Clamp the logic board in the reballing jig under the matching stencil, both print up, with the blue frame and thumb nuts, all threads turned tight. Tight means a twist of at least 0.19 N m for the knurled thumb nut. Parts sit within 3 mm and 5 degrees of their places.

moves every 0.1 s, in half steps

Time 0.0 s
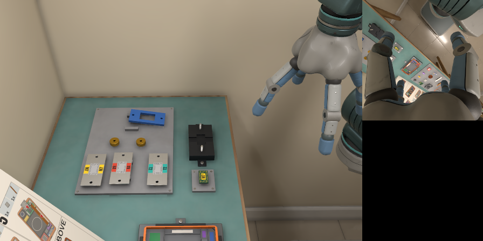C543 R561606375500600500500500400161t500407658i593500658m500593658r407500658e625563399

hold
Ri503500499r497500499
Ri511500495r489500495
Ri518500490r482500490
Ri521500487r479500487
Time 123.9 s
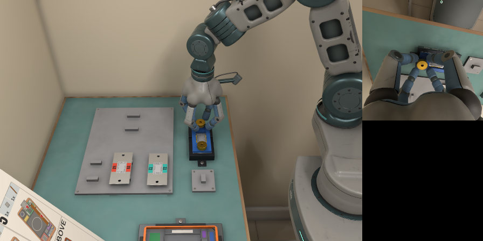C543 R516678444500600499452499412035t500473657i527500658m500527657r474500657e568567426

R500500500500386500500e503506501
R500500500500386500500
R501500502501386502500
R498500501501384502500
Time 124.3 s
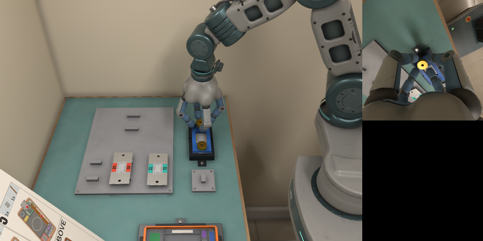C543 R516678444500600500532500405035t500473657i527500658m500527657r474500657e569567426

R500500500500384500500
R500498500500392500500
R500498500500432500500
R500500500500474500500
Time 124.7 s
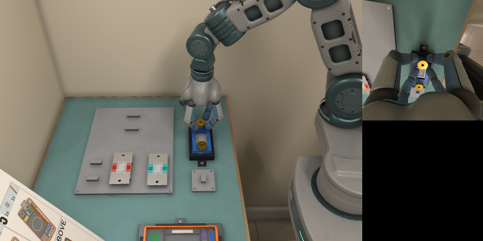C543 R516677444500600500581499441035t500473657i527500658m500527657r474500657e569567426

hold
R500500500
hold
Rt500505500i494500499m500490500r509500500
R500500500500502500500
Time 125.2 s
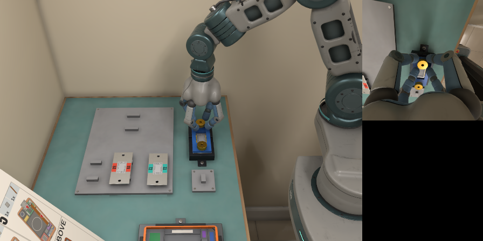C543 R516678444500600500581499441028t500476658i524500658m500523657r477500657e569567426

Rt500505500i494500500m500496500r505500500
R500500500500504500500t500505500i495500500m500501500r499500500
R500500500500526500500t500502499i498500499m500497499r503500499e503506501
R500500500500566500500t500504497i494500496m500491496r509500496
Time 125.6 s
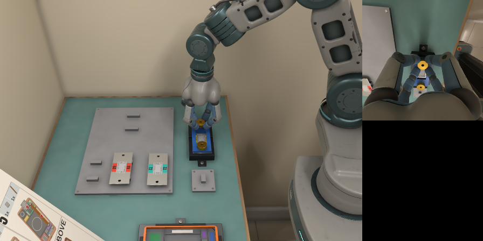C543 R516678444500600500572499431023t500479657i521500658m500521657r479500658e569567426

R502500499500598500500t500505497i491500495m500488495r512500495
R500500500500610500500i491500495m500489495r512500495
R500500500500614500500t500506497i490500495m500489495r512500494
R500500500502616499500m500488495r512500494
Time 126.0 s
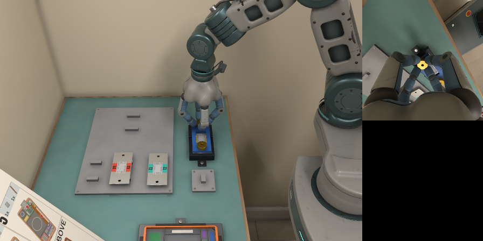C543 R516678444500600500502500400021t500480656i520500656m500519657r481500657e569567426

R500500500502616499500e497502499
R500500500500614500500
R502500499500614500500
R500500500500616500500
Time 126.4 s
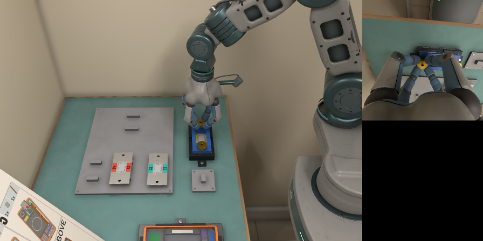C543 R516678444500600500428500431020t500480656i520500656m500519657r481500657e568567426

R502500499500616500500
R502500499500614500500e500500500
R502500499499614498500
R502500499499616498500
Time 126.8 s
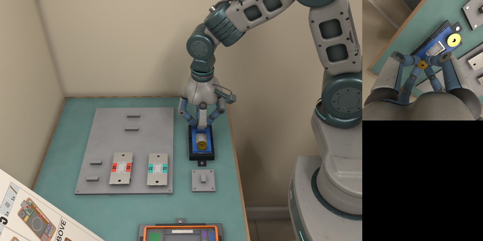C543 R516678444500600500400500506020t500480656i520500656m500519657r481500657e568566426

R502500499500616500500
R502500499500614500500
R502500499500614500500e503502501
R501500497500616500500
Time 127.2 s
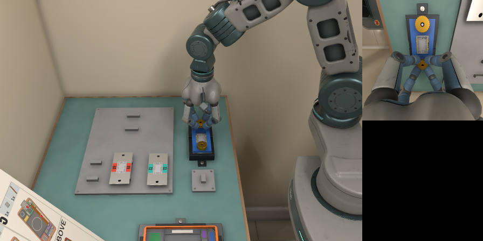C543 R516678444500600500437500577020t500480656i520500656m500519657r481500657e568566426

R501500497500616500500
R499500498500614500500
R499500498498614501500
R499500498498614501500
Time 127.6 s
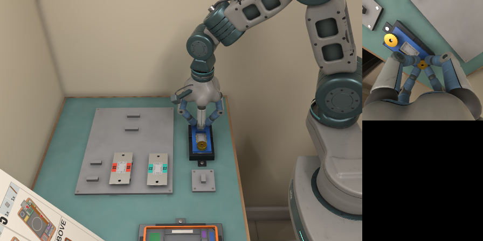C543 R516678444500600500514500599020t500480656i520500656m500519657r481500657e567565425

R499500498500614500500
R499500498500616500500
R499500498500616500500e500500500
R499500498500614500500
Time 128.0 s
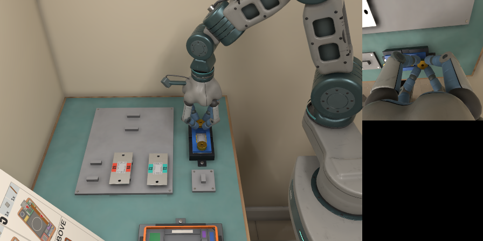C543 R516678444500600500582500557020t500480656i520500656m500519657r481500657e566565425

R499500498500614500500
R499500498500616500500t500505498i490501496m499488494r512501494
R500500500500590500500
R500500500500546500500
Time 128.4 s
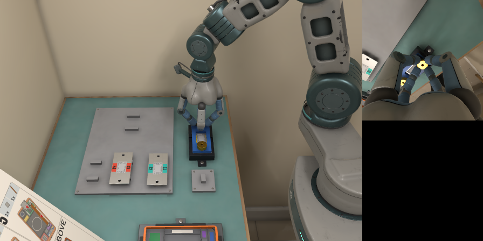C543 R516678444500600499600500491020t500479656i520500657m500519657r481500657e565564425

hold
Rt500504498i492501496m499490495r510501495
Rt500503499i494501497m499492496r509501496
Rt500502499i495501498m499494497r507501497
Rt500501500i498500499m500498499r502500499
R498500501500498500500t500499500i501500500m500501500r499500500
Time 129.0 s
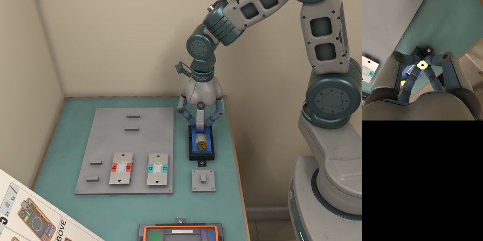C543 R516678444500600499599500489022t500479657i521500657m500520657r480500657e565564425

Rt500497500i503500500m500503500r497500500
R499500498500490500500t500496500i504500500m500504500r496500500
R499500498500454500500t500497500
R500500500500416500500t500499500m500503500r497500500
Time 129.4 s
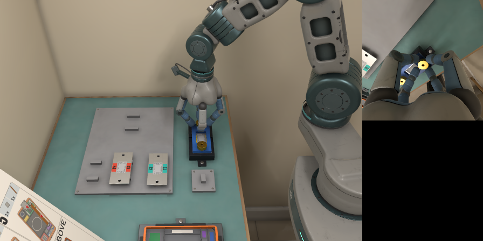C543 R516678444500600500599500512030t500475657i525500657m500524657r476500657e565564425

R501500502500394500500t500499500i502500500m500503500r497500500e509506505
R501500502500388500500
R500500500500386500500t500498500m500502500
R499500498500386500500r499500500
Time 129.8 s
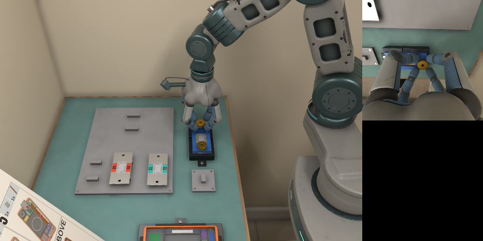C543 R516678444501600500561499579034t500474657i526500657m500526657r474500657e566565425

R500500500498386501500t500499501i501500501
R501500502498386501500
R498500501500384500500
R499500498500384500500
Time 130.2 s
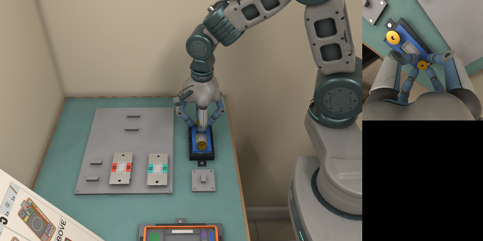C543 R516678444500600500483500599035t500473658i527500658m500527657r473500657e566565425

R500500500500386500500e508506503
R500500500500386500500
R500500500500386500500
R499500498500386500500
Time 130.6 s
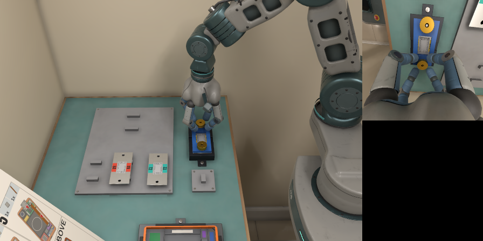C543 R516678444500600500416500555035t500473658i527500658m500527657r473500657e567566426

R500500500498386501500
R500498500500386500500
R498500501500386500500
R499500498500384500500e503506501
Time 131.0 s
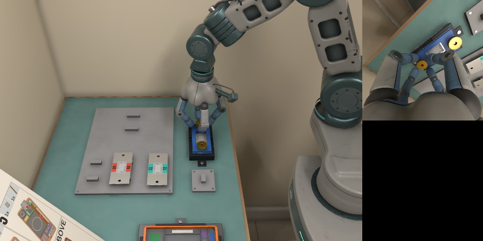C543 R515678444500600500403500476035t500473658i527500658m500527657r473500657e568566426

R500500500500386500500
R503500501500386500500
R498500501500386500500
R500500500500386500500
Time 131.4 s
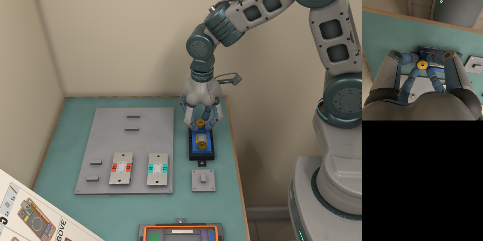C543 R515678444500600500451500413035t500473658i527500658m500527657r473500657e568567426

R500500500500386500500
R500500500500384500500e503506501
R500500500500384500500
R500498500500386500500
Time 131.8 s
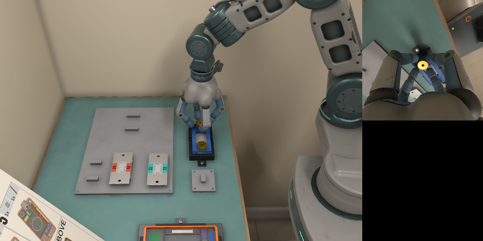C543 R516678444500600500531499405035t500473658i527500658m500527657r473500657e568568426

R500500500500386500500
R500500500500394500500
R502500499500432500500
R500500500501472502500
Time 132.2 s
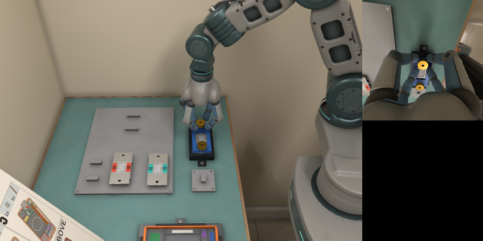C543 R516678444501600500580499440035t500473658i527500658m500527657r473500657e568567426

hold
hold
hold
R500500500500502500500t500506500i494500500m500490500r505500500
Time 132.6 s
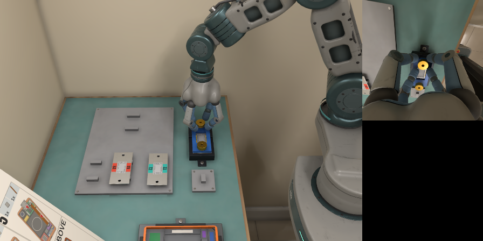C543 R516678444500600500580500440034t500473658i527500658m500526657r473500657e569567426

R500500500500504500500
Rt500506500i494500500m500495500r505500500
R498500501500510500500t500506500i494500500m500501500r505500500
R498500501500544500500t500501499i499500499r505500500
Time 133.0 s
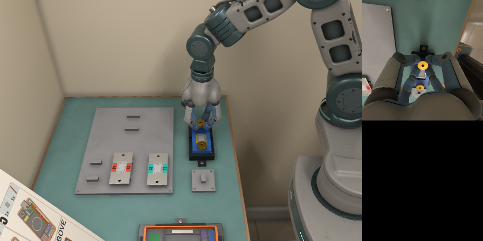C543 R516678444500600500576500434024t500480658i521500659m500523658r479500658e569567426

R499500498500584500500t500502499i496500498m500494498r502500499e504506500
R499500498500606500500t500504498i492500496m500488496r506500497
R502500499500612500500t500508497i486500494m500486495r509500495
R500500500500614500500t500509496i486500493m500487494r511500494
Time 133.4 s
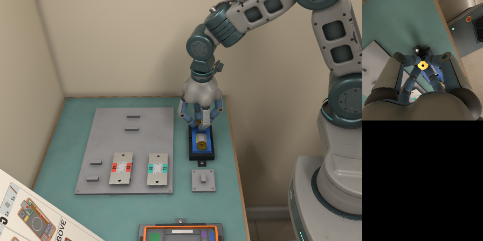C543 R516678444500600500511500401020t500481657i520500658m500520658r481500657e569568426

R500500500500616500500t500508496r510500495
R500500500500616500500
R499500498500616500500i487500494
R499498498500614500500
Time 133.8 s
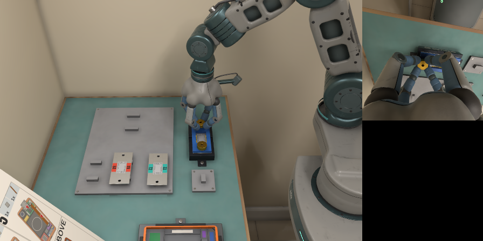C543 R516678444500600500434500425020t500481657i520500657m500520658r481500657e568567426

R499498498500614500500
R499500498500614500500e500502500
R499500498500614500500
R499498498500614500500
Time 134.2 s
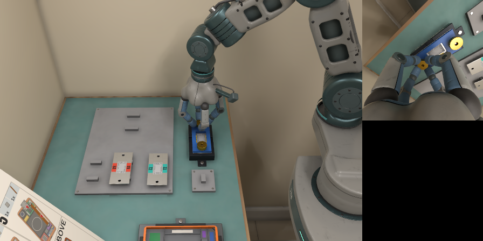C543 R516678444500600500400500497020t500481657i520500657m500520658r481500657e568567426

R497500499500616500500
R497500499500616500500
R497498499500614500500
R497500499500614500500e503502501
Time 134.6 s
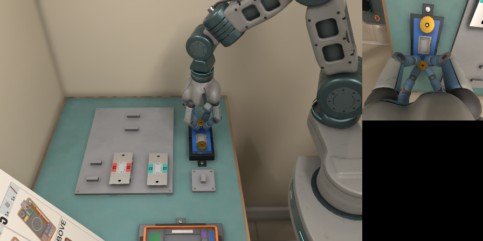C543 R516678444501600500430501571020t500481657i520500657m500520658r481500657e567566426

R497500499501614502500
R497498499501616502500i488499494m501488494r510499495
R497500499500616500500i488499494m501488494r510499495
R498500501500614500500i488499494m501488494r510499495
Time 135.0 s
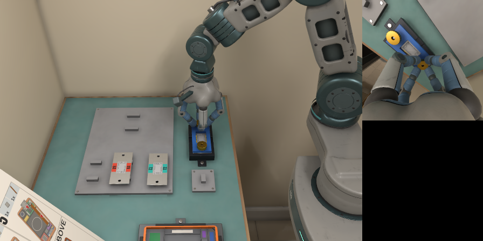C543 R516678444501600500504500600020t500481657i520500657m500520658r481500657e567566426

R498500501500614500500i488498495m501487494r510498495
R498500501501614502500t500507497i488498494m501487494r510498495
R498500501501616502500i488498494m501487494r510498495
R498500501500616500500i488498494m501487494r510498495e500500500
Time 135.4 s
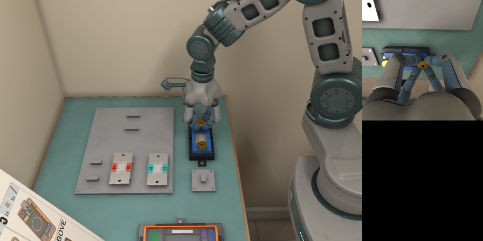C543 R516678444500600500576500565020t500481657i520500657m500520658r481500657e566565425

R498500501500616500500i488498494m501487494r510498495
R498500501500614500500i488498494m501487494r510498495
R498500501500606500500i488498494m501487494r510498495
R498498501500570500500i488498495m501487494r510498496
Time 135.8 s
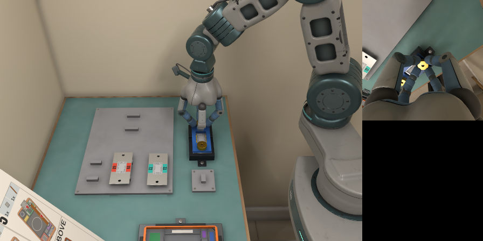C543 R516678444500600499600500494020t500481657i520500657m500520658r481500656e565564425

Ri488498495m501487494r510498496
Ri487498494m501487494r510498495
Ri487498494m501487494r510498495
R500500500i487498494m501487494r510498495
Rt500504498i493499497m501493497r505499497
R500500500500498500500t500500501i499500500m500501500r500500501
Rt500498500i502500500m500502500r498500500
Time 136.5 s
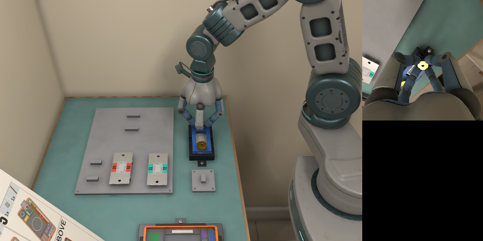C543 R516678444500600500599500489022t500480657i521500658m500521658r480500657e565564425

R500500500500496500500t500496500i504500500m500504500r496500500
R500500500500474500500t500494499i506500499m500506499r494500499
R500500500500434500500t500494500r495500500
R500500500500402500500t500497500i503500500m500503500
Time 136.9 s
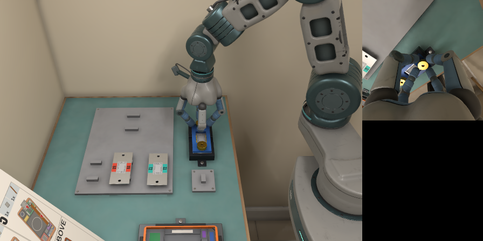C543 R516678444500600500599500511033t500474657i526500657m500526657r475500657e565564425

R500500500500390500500e507506505
R500500500500386500500
R503500501500386500500
R500500500500386500500
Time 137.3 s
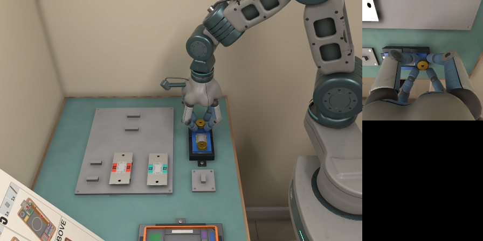C543 R516678444500600500561500579035t500473657i527500657m500527658r474500657e566565425

R500500500500386500500
R500500500500384500500
R500500500500384500500
R500500500500386500500e508506503
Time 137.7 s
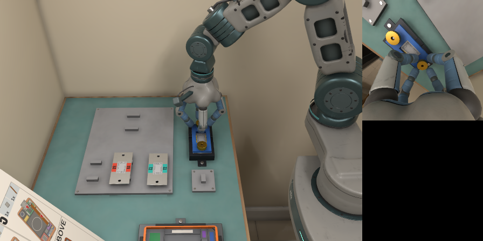C543 R516678444500600500483500599035t500473657i527500657m500527658r474500657e566565425

R500500500500386500500
R500500500498386501500
R497500499500386500500
R500500500500386500500
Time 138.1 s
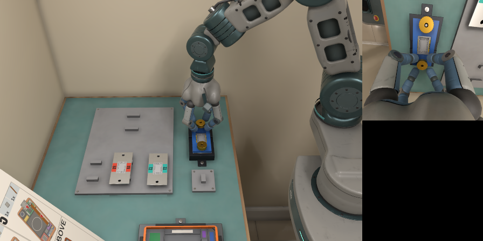C543 R516678444500600500417500555035t500473657i527500657m500527658r474500657e567566426

R500498500500384500500
R500498500500384500500
R500500500500386500500e505510502
R500500500500386500500
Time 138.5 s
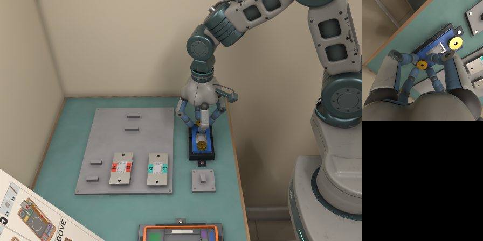C543 R515678444500600500403500476035t500473657i527500657m500527658r474500657e568567426

R502500499500386500500
R499500498500384500500
R500500500500384500500
R501500502500386500500
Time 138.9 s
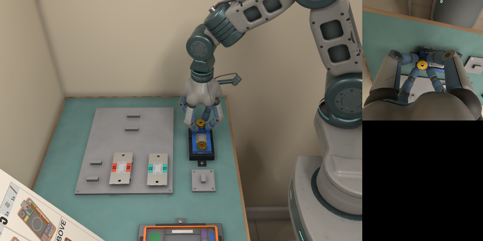C543 R516678444500600499452500412035t500473657i527500657m500527658r474500657e568567426

R500500500500386500500
R499500498500386500500
R499500498501386502500
R500500500501386502500e506506499
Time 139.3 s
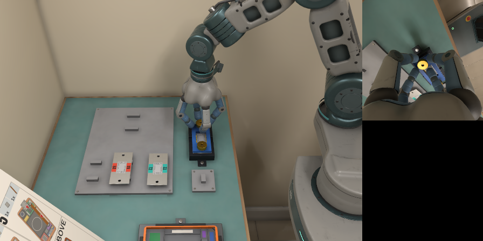C543 R516678444500600500531499405035t500473657i527500657m500527658r474500657e568567426

R500500500500384500500
R501500502500410500500
R500500500500454500500
hold
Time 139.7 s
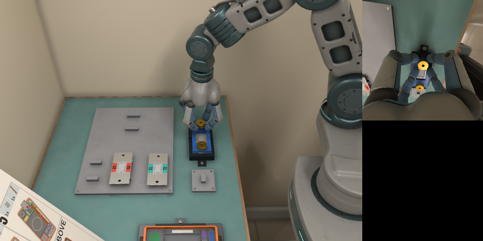C543 R516678444500600500580500440035t500473657i527500657m500527658r474500657e569568426

hold
hold
Rt500505500i494500500m500494500r505500500
R500500500500502500500t500501500i498500499m500497499r501500500
Rt500504498i493500497m500492497r506500498
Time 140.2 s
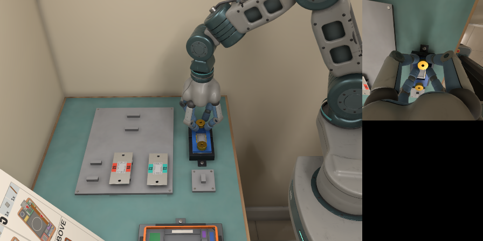C543 R516678444500600500580500440029t500476657i524500657m500524658r476500657e569568426

R500500500500510500500t500504500i495500500m500495500r504500500
R500500500500546500500t500503501i497500501m500497501r503500501
R500500500500584500500t500502501i504500501m500503501r502500501
R500500500500606500500t500500499i499500499m500498499r501500499
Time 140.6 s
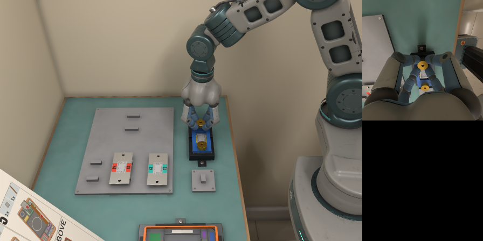C543 R516678444500600500558500418024t500479658i522500658m500522658r479500657e569568426

R500500500500612500500t500503498i493500497m500493497r506500497
R500500500500614500500t500506497i488500495m500488495r510500495e498500501
R500500500500614500500t500507497r511500495
R500498500500614500500
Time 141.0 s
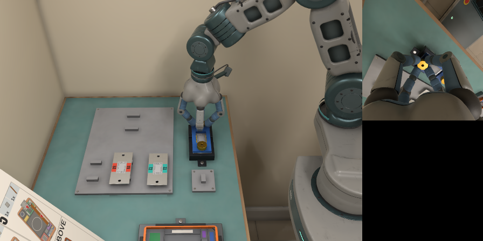C543 R516678444500600500491500400021t500479657i521500657m500520657r481500656e568567426

R500498500499612498500e498500501
R500498500499612498500
R500498500500614500500
R500498500502614499500
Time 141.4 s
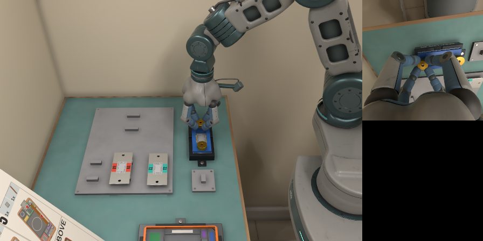C543 R516678444500600500416500446021t500480656i521500656m500520657r481500656e568567426

R499498498500614500500e500502500
R499498498500614500500
R499498498500614500500
R499498498500614500500
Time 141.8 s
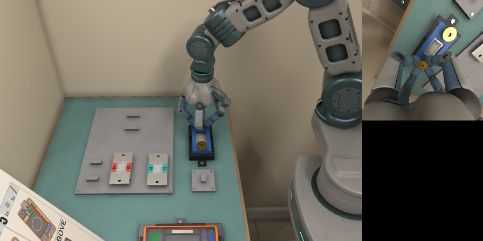C543 R516678444500600500403500525021t500480656i520500656m500519657r481500656e567567426

R499498498500614500500
R499498498500612500500
R499498498500612500500i491499496m499492496r510499495e504500500
R499498498500614500500i491499496m499492496r510499495
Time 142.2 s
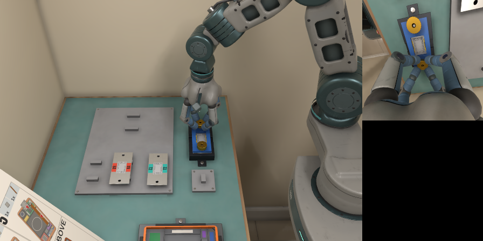C543 R516678444501600500442500582021t500480656i520500656m500519657r480500656e567566426

R499498498500614500500i492499496m499492496r510499495
R497498499500614500500i492498496m499491496r510499495
R497498499501614502500i492498496m499491496r510498495
R497498499501614502500i492498497m499491496r510498495
